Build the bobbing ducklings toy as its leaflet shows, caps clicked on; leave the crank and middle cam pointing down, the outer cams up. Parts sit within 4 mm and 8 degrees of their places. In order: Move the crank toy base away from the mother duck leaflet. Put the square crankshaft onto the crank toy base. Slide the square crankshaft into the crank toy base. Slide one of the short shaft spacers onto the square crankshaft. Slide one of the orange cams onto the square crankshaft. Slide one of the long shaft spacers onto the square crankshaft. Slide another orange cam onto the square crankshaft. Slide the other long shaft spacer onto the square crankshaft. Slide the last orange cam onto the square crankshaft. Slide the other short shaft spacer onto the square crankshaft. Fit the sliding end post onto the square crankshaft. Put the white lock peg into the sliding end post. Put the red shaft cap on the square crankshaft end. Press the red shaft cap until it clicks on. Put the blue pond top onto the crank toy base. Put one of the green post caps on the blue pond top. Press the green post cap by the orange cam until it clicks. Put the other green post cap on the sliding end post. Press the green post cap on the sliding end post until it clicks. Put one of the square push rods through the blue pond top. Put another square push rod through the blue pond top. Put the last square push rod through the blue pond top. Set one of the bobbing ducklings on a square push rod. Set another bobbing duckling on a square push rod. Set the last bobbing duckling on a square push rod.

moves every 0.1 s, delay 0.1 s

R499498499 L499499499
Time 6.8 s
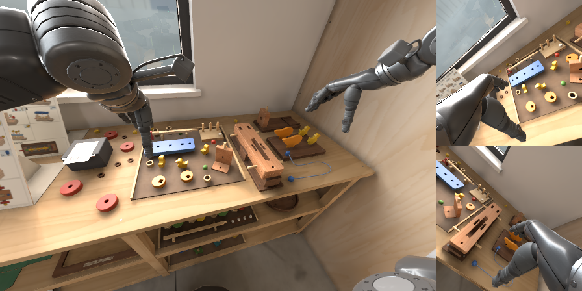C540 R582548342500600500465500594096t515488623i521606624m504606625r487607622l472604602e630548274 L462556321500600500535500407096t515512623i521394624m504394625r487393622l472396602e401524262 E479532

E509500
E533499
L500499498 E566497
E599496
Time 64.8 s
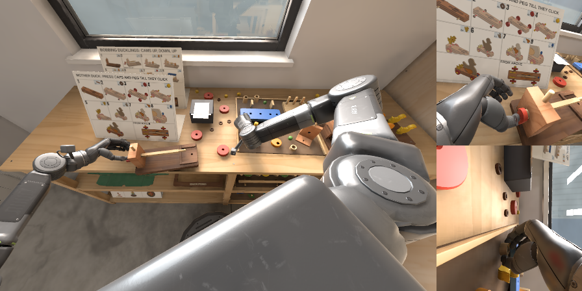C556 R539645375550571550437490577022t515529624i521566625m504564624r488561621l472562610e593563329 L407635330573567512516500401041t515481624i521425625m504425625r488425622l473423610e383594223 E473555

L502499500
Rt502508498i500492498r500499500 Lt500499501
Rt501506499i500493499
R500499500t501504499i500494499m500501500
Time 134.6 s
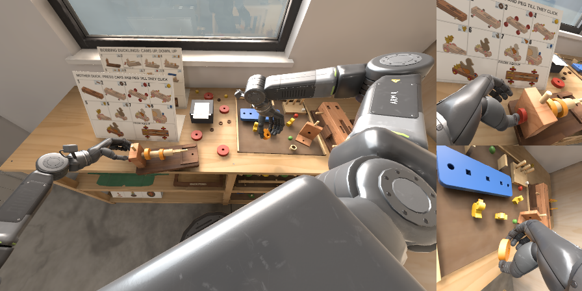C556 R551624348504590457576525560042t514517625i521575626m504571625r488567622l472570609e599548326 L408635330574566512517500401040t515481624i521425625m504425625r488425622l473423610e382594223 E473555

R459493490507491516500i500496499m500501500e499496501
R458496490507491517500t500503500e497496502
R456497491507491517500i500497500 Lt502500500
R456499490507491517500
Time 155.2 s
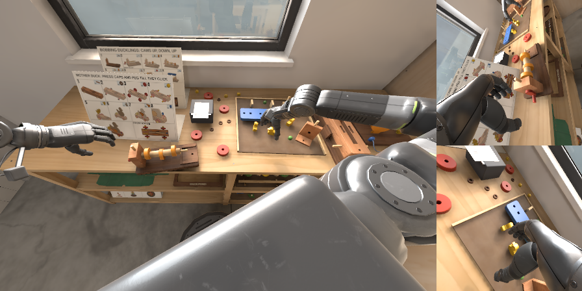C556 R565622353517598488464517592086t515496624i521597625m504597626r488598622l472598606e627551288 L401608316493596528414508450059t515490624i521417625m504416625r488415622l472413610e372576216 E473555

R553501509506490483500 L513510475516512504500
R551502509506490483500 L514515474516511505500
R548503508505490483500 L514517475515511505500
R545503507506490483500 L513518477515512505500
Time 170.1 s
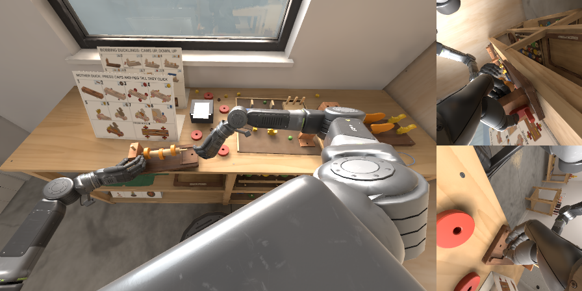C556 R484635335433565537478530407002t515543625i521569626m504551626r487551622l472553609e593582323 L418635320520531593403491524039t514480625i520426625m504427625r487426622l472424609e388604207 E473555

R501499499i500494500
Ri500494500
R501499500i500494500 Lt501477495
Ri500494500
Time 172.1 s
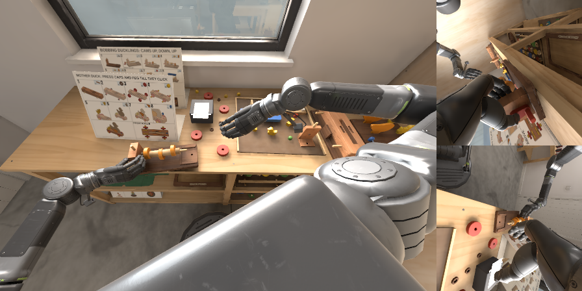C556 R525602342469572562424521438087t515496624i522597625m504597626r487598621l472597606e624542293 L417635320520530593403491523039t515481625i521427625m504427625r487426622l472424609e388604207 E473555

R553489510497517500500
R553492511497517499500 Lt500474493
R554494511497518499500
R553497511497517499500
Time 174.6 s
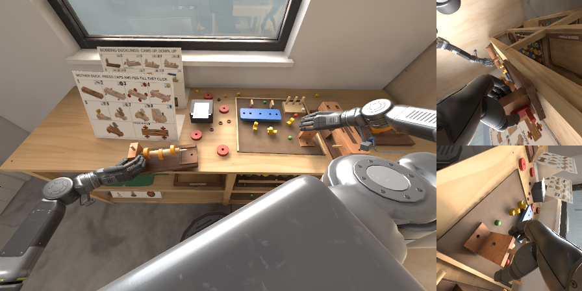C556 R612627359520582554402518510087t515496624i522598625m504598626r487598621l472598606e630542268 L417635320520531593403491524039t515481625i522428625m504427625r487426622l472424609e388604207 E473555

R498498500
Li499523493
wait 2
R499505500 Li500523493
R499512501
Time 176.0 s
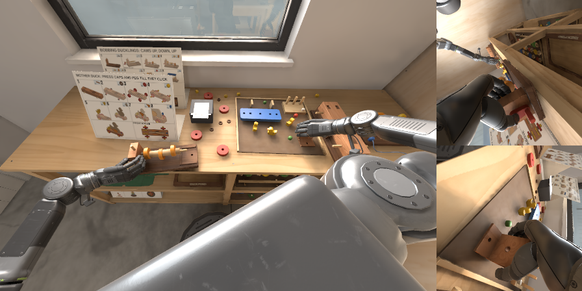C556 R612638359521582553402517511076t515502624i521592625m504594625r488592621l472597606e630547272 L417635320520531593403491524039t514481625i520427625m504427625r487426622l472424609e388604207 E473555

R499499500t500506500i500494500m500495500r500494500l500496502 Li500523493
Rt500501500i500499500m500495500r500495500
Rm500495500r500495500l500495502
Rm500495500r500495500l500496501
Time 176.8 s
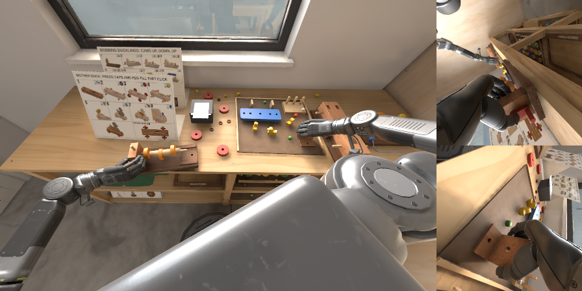C556 R612639359521582553402517511067t515506624i521589625m504586626r488582621l473586609e630547272 L417635320520531593403491524039t515481625i521427625m504427625r487426622l472424609e388604207 E473555

hold
R499498500t502530496i499480499m501490499r500498500l500498500
R499496500i499478499
R497491500500498499500
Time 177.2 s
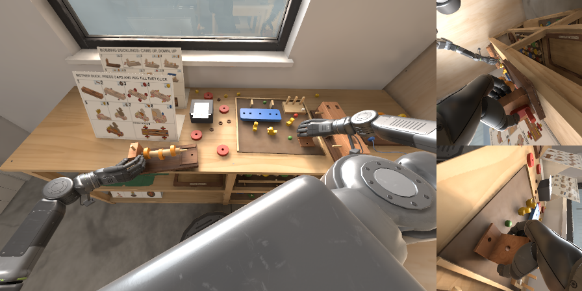C556 R612638359520582553402517511062t515510624i522590625m503583625r488581621l473583609e630547272 L417635320520531593403491524039t515481625i522427625m504427625r487426622l472424609e388604207 E473555

R495483499501496499500m501493499r500499500
R490477498500493500500
R485472496500489500500t504528495i497476498m501496499
R477472495500484500500e500491495
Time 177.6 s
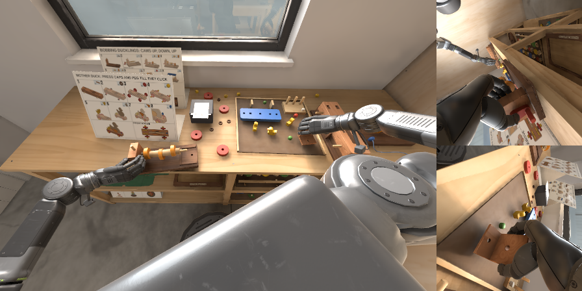C556 R610631358517582555402518504060t514510624i523590625m503581625r488580621l473582609e630545270 L417635320520531593403491524039t515481625i522427625m504427625r487426622l472424609e388604207 E473555

R469474494500481500500e499491500
R462478493500480500500e499494503
R456482492500481500500
R451485491499481500500 Lt499474493
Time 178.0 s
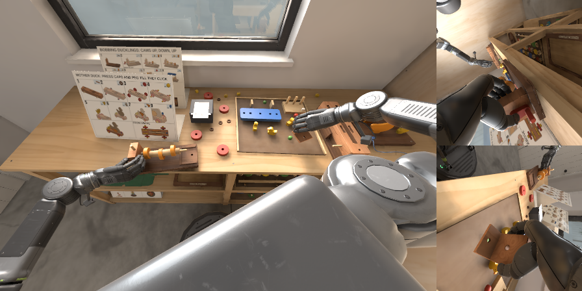C556 R596621355502582558404518478060t515511624i522591625m503581625r488580621l473582609e630541269 L417635320520531593403491524039t515481625i522427625m504427625r487426622l472424609e388604207 E473555

R447489490499481500500 Li499523494
R445492490500481500500
R445495489500482500500
R446497489500483500500
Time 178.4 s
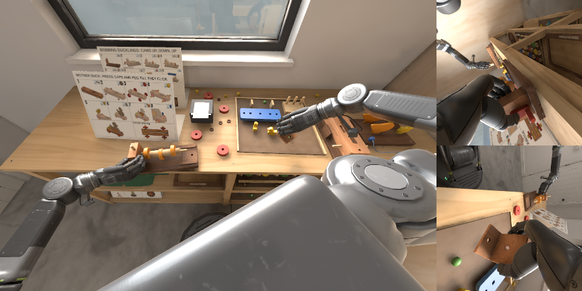C556 R572617351486582556415518451060t515511624i522591625m503581625r488580621l473582609e629542276 L417635320520531593403491524039t515480625i521427626m504427625r487426622l472424609e388603207 E473555

R445499490499484500500
R445501490499484500500
R444502490500484500500
R445504490500484500500 Li499523493
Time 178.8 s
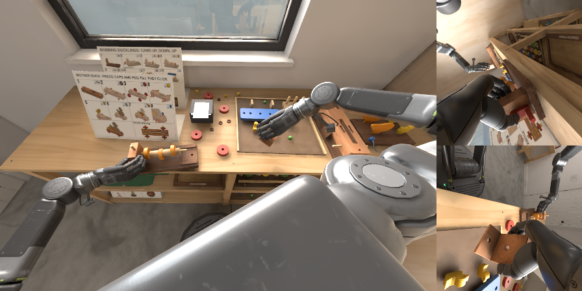C556 R549618346474582550429518432060t515511624i522591625m503581625r488580621l473582609e626546289 L417635320520531593403491524039t515480625i521427626m504427625r487426622l472424609e388603207 E473555

R446505490500484500500
R445507490500484500500
R445508490500484500500 Li499523493
R445509490499483500500
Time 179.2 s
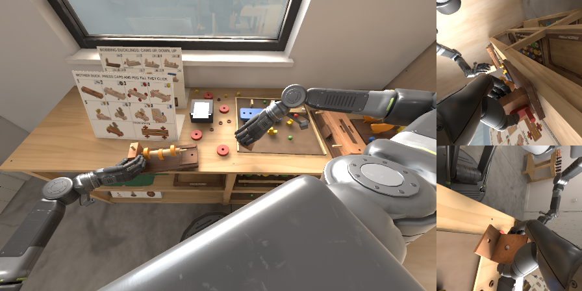C556 R529621343465582544443519420060t515511624i522591625m503581625r488580621l473582609e620551301 L418635320520531593403491524039t515480625i521427625m504427625r487426622l472424609e388603207 E473555

R447510490499483500500e464519543
R448511491500482501500e461518540
R449512491500482501500e457516538
R452514491500481500500e455518534
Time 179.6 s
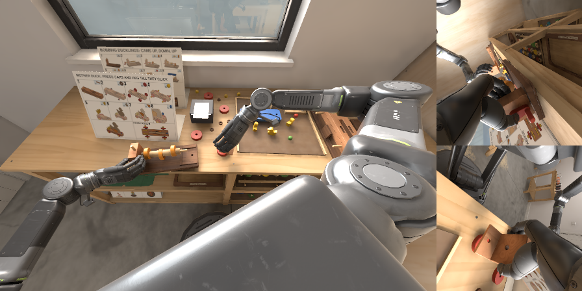C556 R505626338453583532468517407060t515511624i522591625m503581625r488580621l473582609e602561323 L418635320520531593403491524039t514480625i520427625m504427625r487426622l472424609e388603207 E473555

R455515492500480500500 Lt500475493
R461514494500482500500
R469512495500484500500
R478510496500487500500 Li500524493
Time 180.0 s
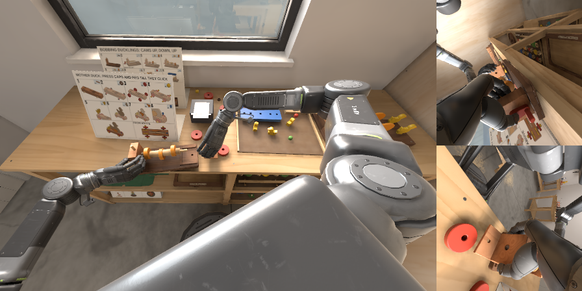C556 R489632335448583520490517402060t515511624i522591625m503581625r488580621l473582609e588567331 L418635320520531593403491524039t514480624i520426625m504427625r487426622l472424609e388603207 E473555

R487507497500491500500 Lt501475494
R494503499501495500500 Lt501476494
R498500499
hold
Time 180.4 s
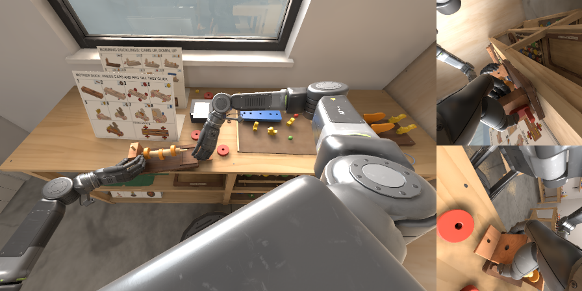C556 R484635334446583514502518402060t515511624i522591625m503581625r488580621l473582609e579570335 L418635320520531593403491524039t515480624i520426625m504427625r487426622l472424609e388603207 E473555

Li500524492m501500500
hold
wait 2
R501499500t504527496i497475498m502497500 Lt501477494i500525492m499500500
R502499499 Lt501477495
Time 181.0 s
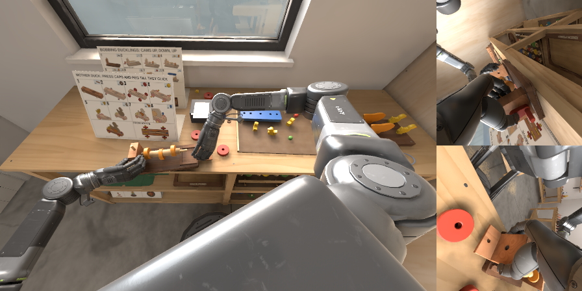C556 R484635334446583514502518402060t515511624i522591625m503581625r488580621l473582609e579570335 L418635320520531593403491524039t515480624i521426625m505427625r487426622l472424609e388603207 E473555

hold
Lt500477495
R500499500
Li499525493
Rt501527495
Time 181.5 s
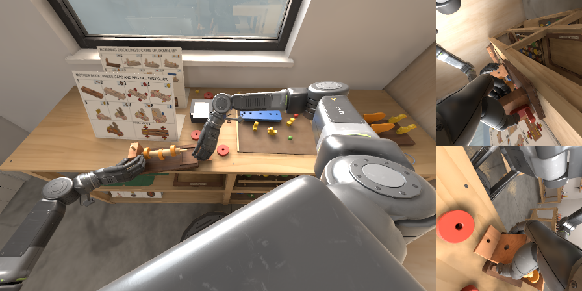C556 R485635334446583514502518402060t517511624i521591625m504581625r488580621l473582609e579570335 L418635320520531593403491524039t515480625i522427625m504427625r487426622l472424609e388603207 E473555

R499499500499500498500
R499498500499500496500
R498497501500501493500
R498497501500502491500
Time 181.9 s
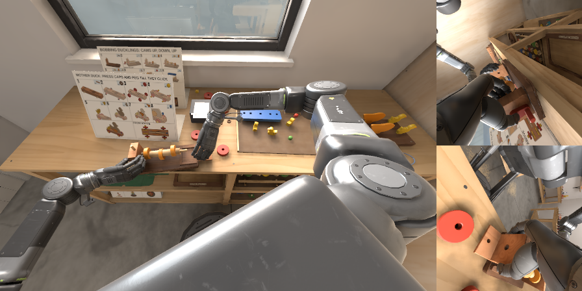C556 R484634334449585513503517401060t516511624i521591625m504581625r488580621l473582609e577570335 L418635320520531593403491524039t515480625i521427625m504427625r487426622l472424609e388603207 E473555

R497496502499502490500
R497497502499502489500 Li499526492
R497497501499502491500e484492506
R499498500500501494500
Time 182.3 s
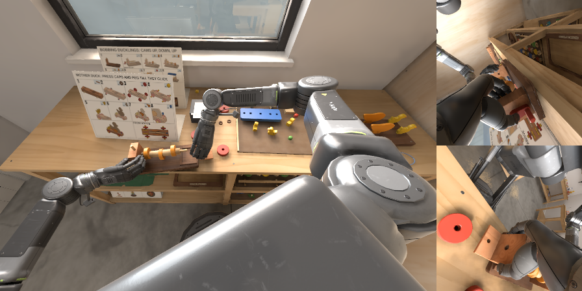C556 R484634335462591514502516401060t516511624i521591625m504581625r488580621l473582609e571568338 L418635320520531593403491524039t515480625i521426625m504427625r487426622l472424609e388603207 E473555

R500498500
R500499500500500499500
R500499500
hold
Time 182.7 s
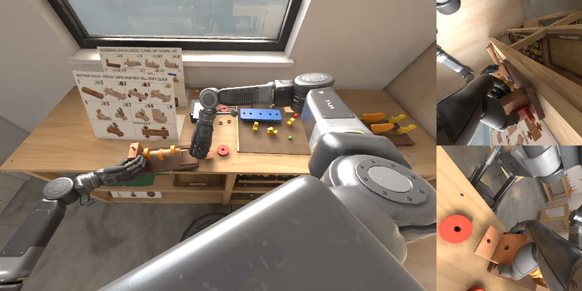C556 R484634335466593514502515401060t516511624i521591625m504581625r488580621l473582609e568567339 L418635320520531593403491524039t515480625i521427625m504427625r487426622l472424609e388604207 E473555

Rt501527496
R499499499
R498500498500501500500
R494500497
R490501497499502499500
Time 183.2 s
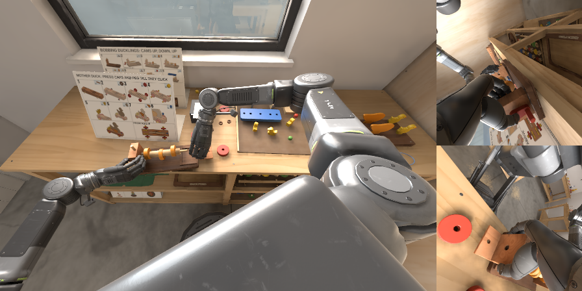C556 R483634335466593514502515401060t515511624i521590625m504581625r488580621l473582609e568567339 L418635320520531593403491524039t515480625i521427625m504427625r487426622l472424609e388604207 E473555

R487500497 Lt501477494
R485500497
R483499497
R483499498
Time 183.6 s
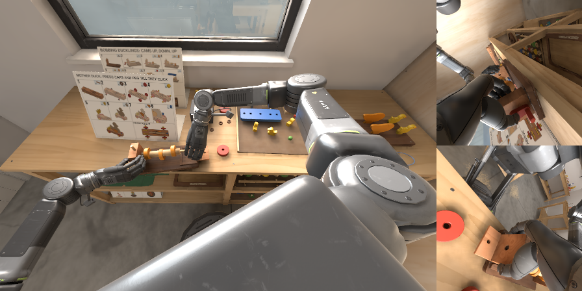C556 R477635334467593513500514401060t515511624i521591625m504581625r488580621l473582609e562568340 L418635320520531593403491524039t515480625i521427625m504427625r487426622l472424609e388604207 E473555

R485499497
R488500498 Li499527492
R489499498
R487499498
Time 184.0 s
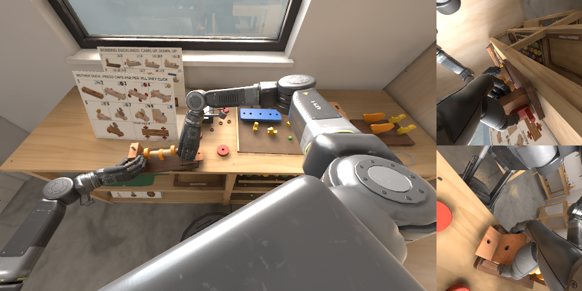C556 R471635333467593513500514401060t515511624i521591625m504581625r488580621l473582609e557569340 L418635320520531593403491524039t515480625i521427625m504427625r487426622l472424609e388604207 E473555

R487499497
R486499497e487498501 Lt501476495
R489499498501500501500
R492499499
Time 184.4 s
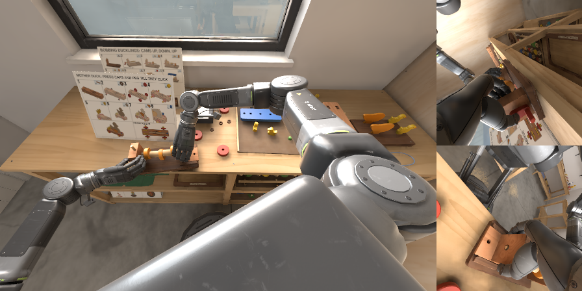C556 R467635332467593513500514401060t515511624i521590625m504581625r488580621l473582609e553569340 L418635320520531593403491524039t515480625i521427625m504427625r487426622l472424609e388604207 E473555

R497499499r500496500 Lt501476494
R498499499500500500500
hold
R500499500 Li500526492
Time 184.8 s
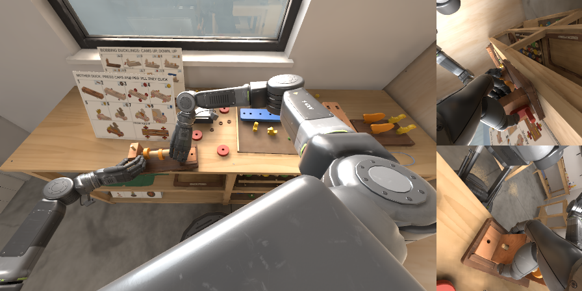C556 R464635332466593514500515401060t515510624i521590625m504581625r488580622l473582609e551569341 L418635320520531593403491524039t515481625i521427625m504427625r487426622l472424609e388604207 E473555

R500499500
Rt501521498i498482500m501498500r500497500
Rt500507500i499494500m500499500r500499500 Lt501475494i499525492
Rt500499500i500501500m500501500r500501500l500501500
Rt500499500i500501500r500501500l500502500
Rt500498500i500502500m500502500r500502500l500503500
Rt500498500i500502500m500503500r500503500l500503500 Lt501474493
Rt500493500i500505500m500508500r500508500l500506500
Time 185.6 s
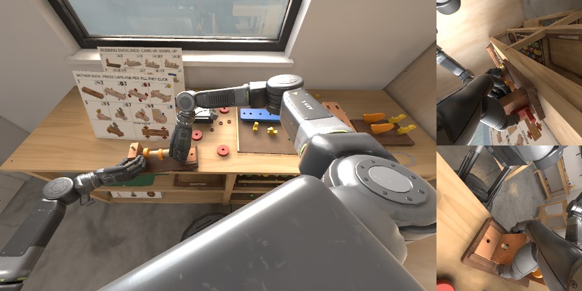C556 R464635332466593514500515401065t516508625i521593625m504582625r488582622l473585609e551569340 L418635320520531593403491524039t515481625i521427625m504427625r487426622l472424609e389604207 E473555

Rt500490500i500507501m500514500r500514500l500511497
Rt499492500i500506500m500511500r500511500 Li499524492
Ri500501500
Ri500497500
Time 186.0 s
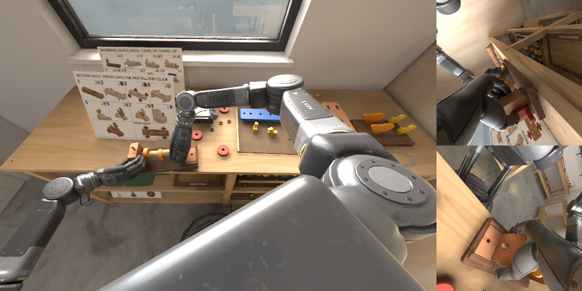C556 R464635332466593514500515401083t516499625i521601626m504594625r488594622l473593608e551569340 L418635320520531593403491524039t515481625i521427625m504427625r487426622l472424609e389604207 E473555

R502498499i500496500
R504496500i500496500
R508492501
R513488502
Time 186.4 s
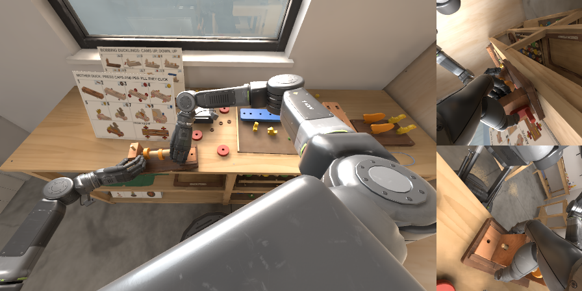C556 R465635332466593514500515401083t515498625i521596626m504595625r488595622l473593608e551569340 L418635320520531593403491524039t515481625i521427625m504427625r487426622l472424609e389604207 E473555

R520483503
R525479506
R529479508
R529481510l499502499e527488498
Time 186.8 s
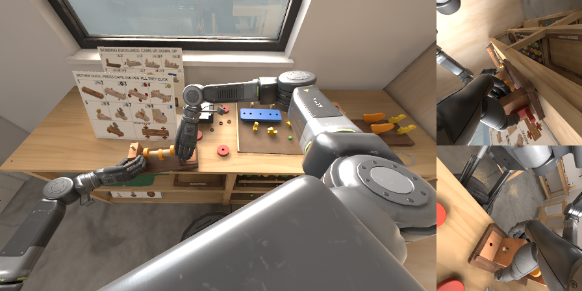C556 R472628334466593514500515401082t515498625i521595625m504596625r488596622l473593608e559566341 L418635320520531593403491524039t515481625i521427625m504427625r487426622l472424609e389604207 E473555

R524485508l499503499e522489498
R517489506e515493498
R509494502e507497499 Li500523492
hold
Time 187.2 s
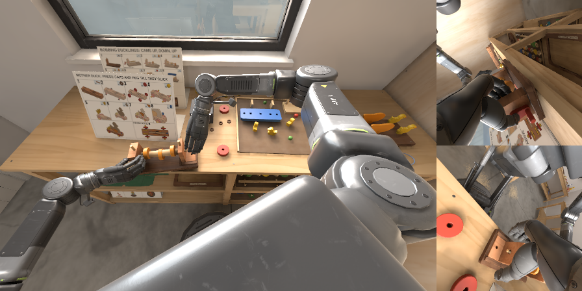C556 R481622337466593514500515401082t515498625i521595625m504596625r488596622l472595607e568562340 L418635320520531593403491524039t515481625i521427625m504427625r487426622l472424609e388603207 E473555

hold
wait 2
Rt500499500i501502500r500499500 Li499523493
Rt500496500i502505500m501503500r500482498l501492503
Rt500492499i502507500m502507500r501454481l504466501
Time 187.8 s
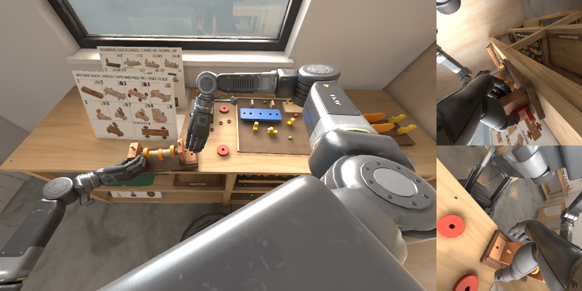C556 R482622338466593514500515401083t515498625i521595625m504596625r488596622l472596607e568561340 L418635320520531593403491524039t515481625i522427625m504427625r487426622l472424609e388603207 E473555

Rt500491498i502506499m502510500r502447456l507444481
Ri501506499m502508500r502465449l505452456 Li499523493
Rr501488467l502478455
Rr501499488l500497472
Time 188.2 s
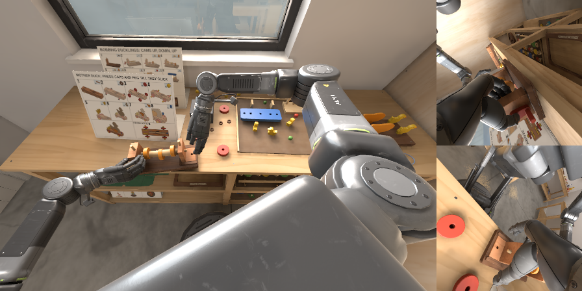C556 R482622338466593514500515401096t515489623i523603625m506605625r489541582l478541590e568561340 L418635320520531593403491524039t515481625i521427625m504427625r487426622l472424609e388603207 E473555

Rr500500498l500502491
Rr500500496l501500496
Rr500500496
Rr500500498
